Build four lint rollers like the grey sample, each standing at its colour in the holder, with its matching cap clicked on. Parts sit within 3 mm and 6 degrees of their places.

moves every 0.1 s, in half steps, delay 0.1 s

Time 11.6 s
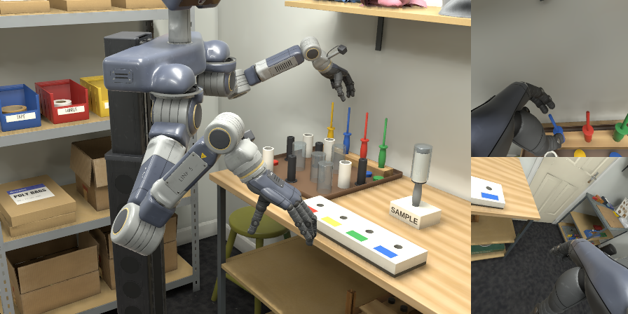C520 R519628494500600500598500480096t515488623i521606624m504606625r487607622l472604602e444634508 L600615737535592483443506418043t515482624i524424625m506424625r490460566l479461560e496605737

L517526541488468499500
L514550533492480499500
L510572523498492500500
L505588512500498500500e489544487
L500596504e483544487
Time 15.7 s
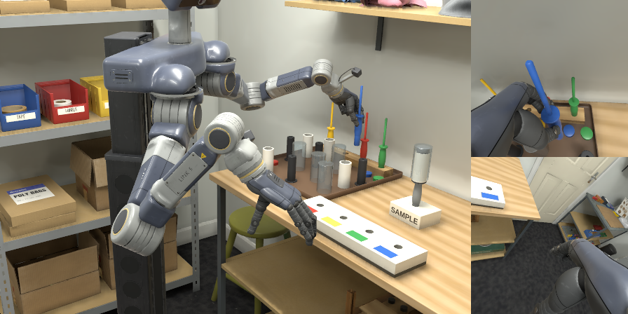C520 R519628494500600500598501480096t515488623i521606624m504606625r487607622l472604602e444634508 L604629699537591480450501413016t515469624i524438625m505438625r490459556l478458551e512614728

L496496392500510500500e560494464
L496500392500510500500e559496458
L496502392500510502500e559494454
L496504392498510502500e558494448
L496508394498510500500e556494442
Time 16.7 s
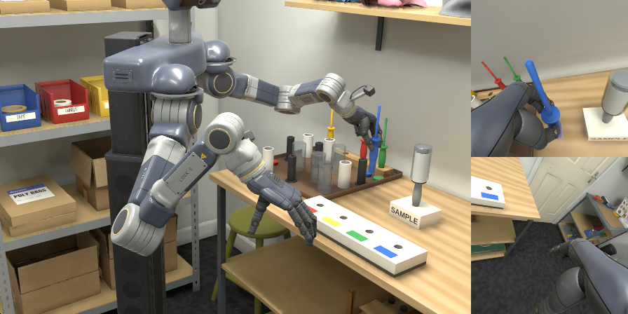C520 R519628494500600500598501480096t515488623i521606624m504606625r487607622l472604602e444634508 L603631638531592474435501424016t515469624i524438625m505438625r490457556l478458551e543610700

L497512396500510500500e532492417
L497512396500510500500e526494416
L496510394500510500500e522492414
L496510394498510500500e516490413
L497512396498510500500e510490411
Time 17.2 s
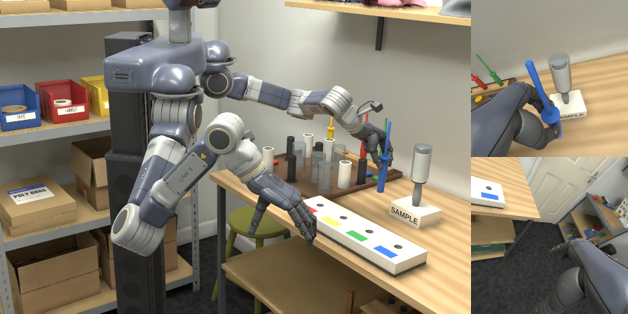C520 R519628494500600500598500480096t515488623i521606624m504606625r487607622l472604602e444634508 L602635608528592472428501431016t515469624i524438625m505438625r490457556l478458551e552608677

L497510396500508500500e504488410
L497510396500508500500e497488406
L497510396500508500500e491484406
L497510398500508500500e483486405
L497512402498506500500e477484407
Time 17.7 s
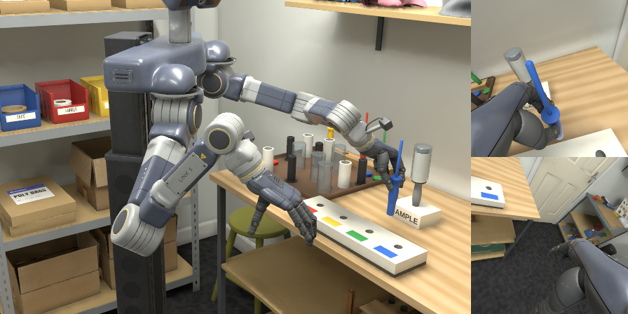C520 R519628494500600500598501480096t515488623i521606624m504606625r487607622l472604602e444634508 L602638578525592471423500436016t515469624i524438625m505438625r490457556l478458551e552604651

L496518418498506498500
L496524440
L498526468
L499524490500502500500
L500514502
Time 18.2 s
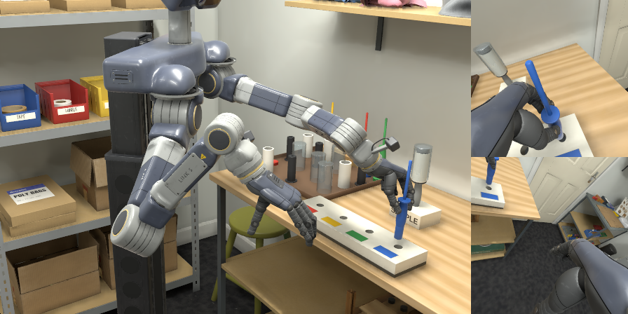C520 R519628494500600501598500480096t515488623i521606624m504606625r487607622l472604602e444634508 L601644557524592470420501440016t515469624i524438625m505438625r490457556l478458551e546603632

hold
hold
hold
hold
hold
L498498506
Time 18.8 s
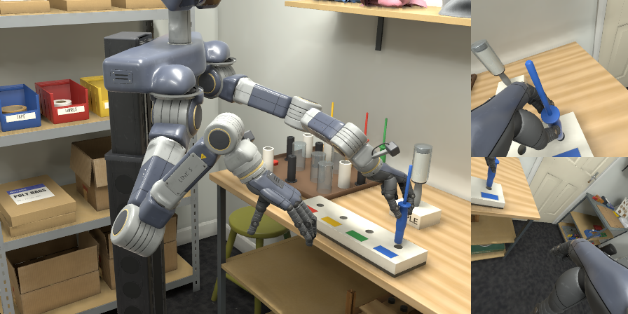C520 R519628494500600501598500480096t515488623i521606624m504606625r487607622l472604602e444634508 L602646557523592470420501440016t515469624i524438625m505438625r490457556l478458551e546604632

hold
hold
hold
L496506500498500496500
L496514500497500492500
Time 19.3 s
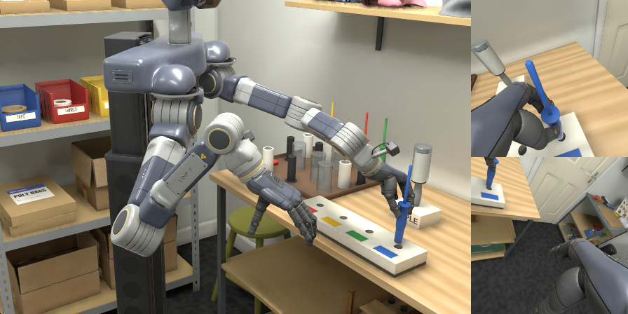C520 R519628494500600501598501480096t515488623i521606624m504606625r487607622l472604602e444634508 L602646557524592469420501440016t515469624i524438625m505438625r490457556l478458551e546604632

L496518502
L496518502500500498500
L498524502
L498528502
L498528504
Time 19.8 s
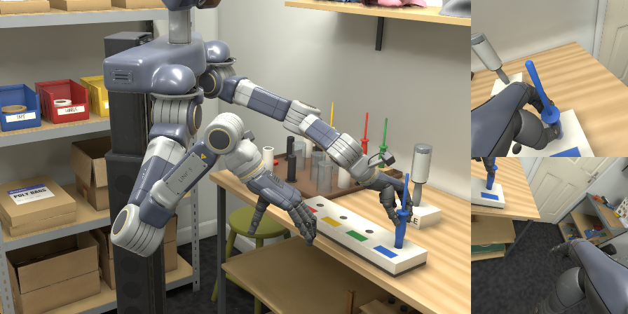C520 R519628494500600501598500480096t515488623i521606624m504606625r487607622l472604602e444634508 L601653557527591469420503440016t515469624i524438625m505438625r490457556l478458551e545607633

L498522502
L498510502
hold
hold
Lt503481494i498511496m500511495
L498500504t501493499i499504499m500504499
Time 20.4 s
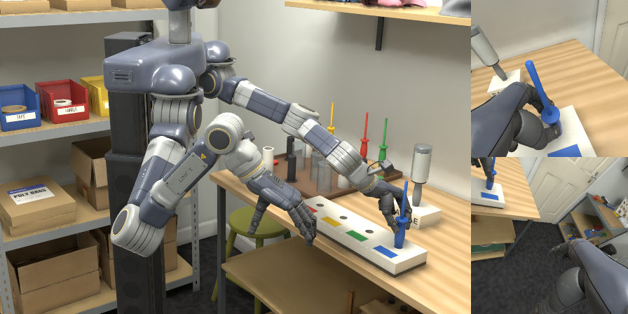C520 R519628494500600501598500480096t515488623i521606624m504606625r487607622l472604602e444634508 L601657557527591469420503440016t515469624i524438625m505438625r490457556l478458551e544609633

Lt500501500i500499500m500499500
Lt500502500i500498500m500497500
L498498502t500502499i500496500m500496500
L498496502t500503500i500496500m500495500
L498492502t499511500i500489500m500489500r500502504l500502504
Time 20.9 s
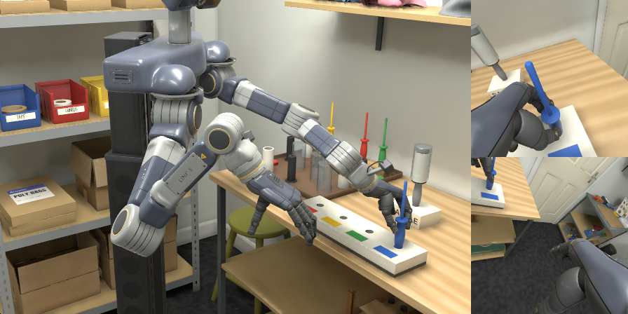C520 R519628494500600501598500480096t515488623i521606624m504606625r487607622l472604602e444634508 L601657557527591469420503440021t516472624i524436625m505436625r490457556l478458551e544610633

L498488502i500489500m500489500l500501503
L498476502i500492500m501492500r500502507l501502506e504484498
L498460504t500503500e508476499
L498434504r500500504l500500503e510470501
L498410502r500500502l500500502e510462497
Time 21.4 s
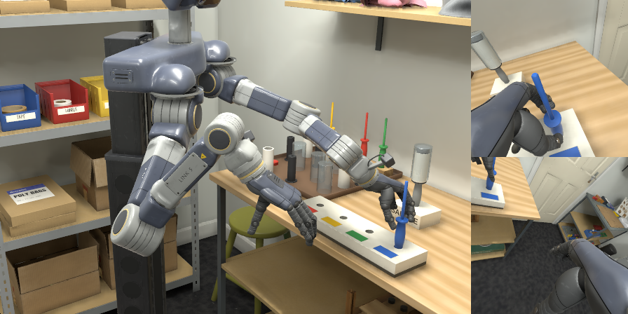C520 R519628494500600501598501480096t515488623i521606624m504606625r487607622l472604602e444634508 L601652557527591469420503440043t515482625i524424625m506424625r490459562l479461556e545606633

L498396500r500500502l500500502e510450493
L498396504r500500502
L501396514
L502402528
L508422556500496500500
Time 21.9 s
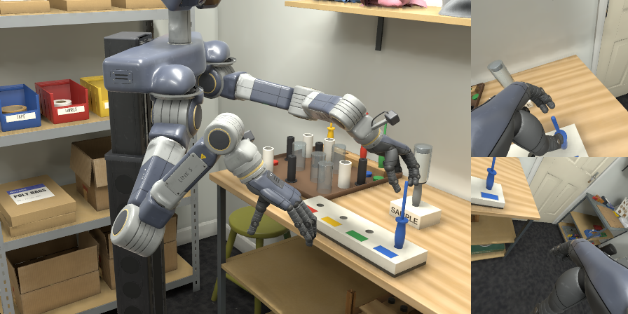C520 R519628494500600501598500480096t515488623i521606624m504606625r487607622l472604602e444634508 L601625558527591469420503440044t515483625i524424625m506423626r490459565l478461559e548594633

L514448581500490500500e524478554
L517474597498488500500
L517490603498490500500
L518498605500490500500
L518498605500488500500e511508575
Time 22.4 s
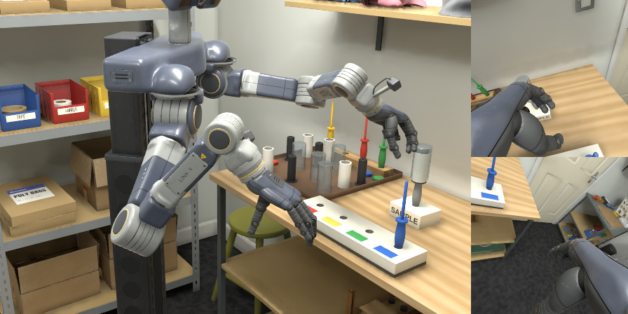C520 R519628494500600501598501480096t515488623i521606624m504606625r487607622l472604602e444634508 L606612580529591470425502434044t515483625i524424625m506423626r490459566l478461559e554591650

L516498605500488500500
L516498605500488500500
L518498605500486500500e497510570
L518498605500486502500e493506571
L517498603500486502500e489508569
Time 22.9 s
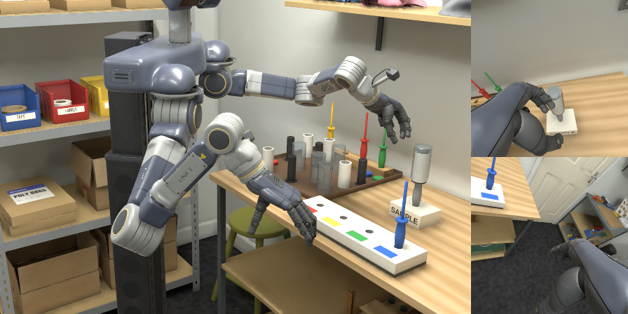C520 R519628494500600501598500480096t515488623i521606624m504606625r487607622l472604602e444634508 L611612609533591473433503426044t515483625i524424625m506423626r490459566l478461559e555595672

L517498603500486500500e487506565
L518498605498486500500e483508565
L518498605498486500500e480508562
L517498603500486500500e478508558
L517498603500486500500e478506552
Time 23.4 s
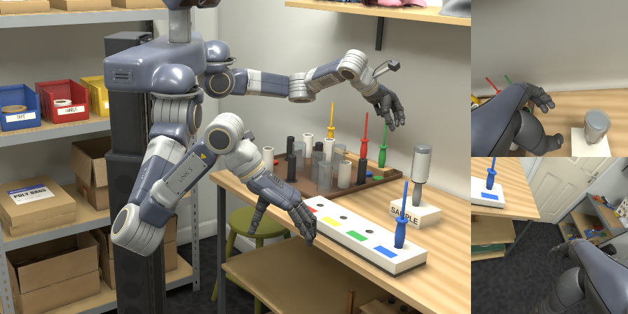C520 R519628494500600501598500480096t515488623i521606624m504606625r487607622l472604602e444634508 L616612637535591477443501418044t515483625i524424625m506423626r490459566l478461559e551597691

L517498603500486500500e474504554
L518498605500486500500e474502550
L518498605500486500500e473506544
L517498603500488500500e473502542
L517498603500488500500e475498538
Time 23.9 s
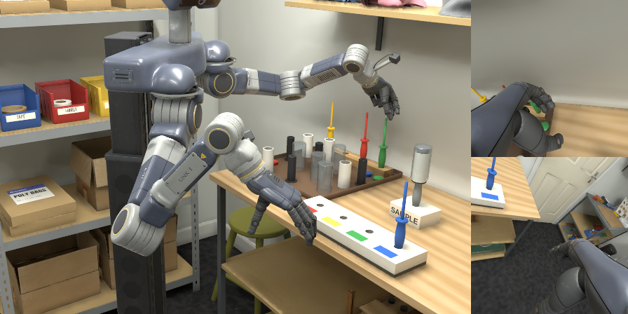C520 R519628494500600501598500480096t515488623i521606624m504606625r487607622l472604602e444634508 L622611666538591481455501411044t515483625i524424625m506423626r490459566l478461559e543599705

L517498603500488498500e474502534
L515498603500488498500e476502530
L515504601500488500500e476502528
L515520595500490500500e479508522
L514542585500492500500e479518518
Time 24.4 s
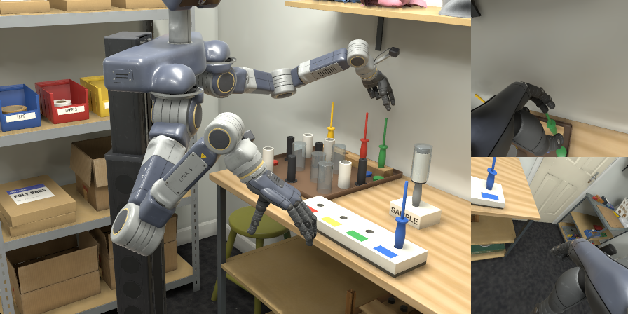C520 R519628494500600500598500480096t515488623i521606624m504606625r487607622l472604602e444634508 L627612695539591485465500406044t515483625i524424625m506423626r490459566l478461559e536599715

L510572557500494500500e477536512
L504592530e478546506
L499600510
L498596502
L498582500
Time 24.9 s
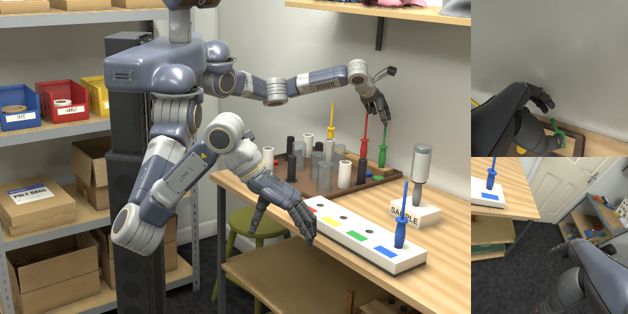C520 R519628494500600500598501480096t515488623i521606624m504606625r487607622l472604602e444634508 L630632708540591487469500405044t515483625i524424625m506423626r490459566l478461559e530609717

L498566500e488530495
L496548500e492518497
L496530500e496512496
L498512500
hold
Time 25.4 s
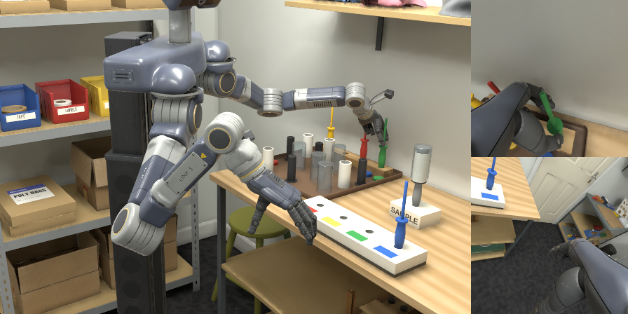C520 R519628494500600500598500480096t515488623i521606624m504606625r487607622l472604602e444634508 L630649708540591487469500405044t515483625i524424625m506423626r490459566l478461559e527617716

L498498498
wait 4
L498500498
hold
hold
hold
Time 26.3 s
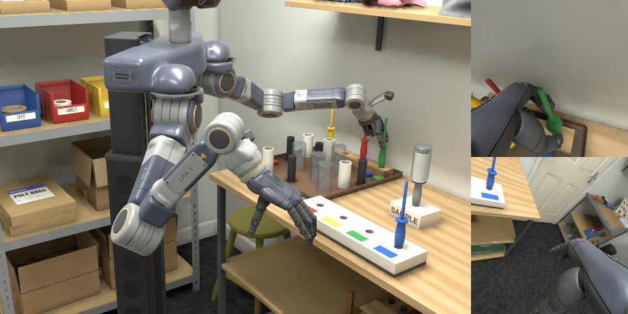C520 R519628494500600500598501480096t515488623i521606624m504606625r487607622l472604602e444634508 L630650708540591487469500405044t515483625i524424625m506423626r490459566l478461559e527617716

L498506500t500494500i500505500m500505500
L498516500
L498522500i500505500m500505500
L498524500t500495500i500506500m500505500
L498524500t500496500i500505500m500505500
L498524500t500495500i500506500m500506500
